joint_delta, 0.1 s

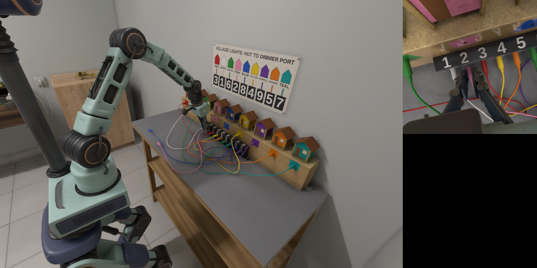R joints -24 33 -10 98 1 31 12, 610 146 51, 32 1 -95, 6 -100 1, 11. Torso joints 281. Base. Camera 51 -600 598, 49 69 -53, 82 -57 2

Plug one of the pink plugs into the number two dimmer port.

R505507501484501497497489 B500500500
